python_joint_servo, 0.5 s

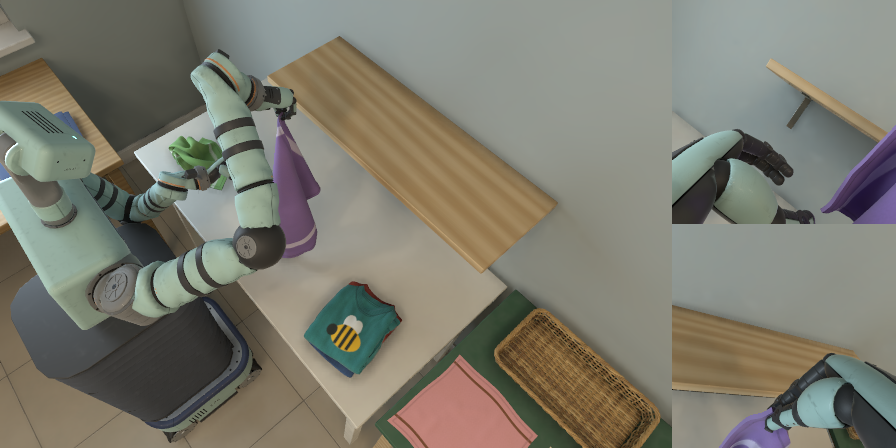R joints 118 60 -57 93 129 -133 143, 509 -142 554, 18 29 -94, 84 -54 0, 0, tips 12 36 105, 16 44 106, 3 43 108. L joints 24 -1 -40 129 -7 -83 136, 458 -40 292, 61 -77 -18, -78 -62 0, 36, tips 13 -16 104, 17 -63 105, 4 -65 105. Torso joints 254. Base. Camera 137 -753 1276, 34 39 -86, 76 -65 0
right.servo_j([2.059, 1.048, -0.995, 1.618, 2.251, -2.313, 2.496])
right.gripper.move(0.000)
right.move_thumb(0.012, 0.036, 0.105)
right.move_index(0.016, 0.044, 0.106)
right.move_middle(0.003, 0.043, 0.108)
left.servo_j([0.425, -0.019, -0.690, 2.244, -0.129, -1.451, 2.373])
left.gripper.move(0.036)
left.move_thumb(0.013, -0.016, 0.104)
left.move_index(0.017, -0.063, 0.105)
left.move_middle(0.004, -0.065, 0.105)
torso.move(0.254)
base.move(0.000, 0.000, 0.000)

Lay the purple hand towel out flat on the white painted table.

right.servo_j([2.060, 1.048, -0.996, 1.618, 2.254, -2.314, 2.497])
right.move_thumb(0.015, 0.059, 0.097)
right.move_index(0.016, 0.031, 0.101)
right.move_middle(0.004, 0.033, 0.102)
left.servo_j([0.660, -0.015, -0.713, 1.975, -0.118, -1.501, 2.586])
left.gripper.move(0.038)
left.move_thumb(0.013, -0.014, 0.104)
left.move_index(0.017, -0.065, 0.105)
left.move_middle(0.003, -0.065, 0.105)
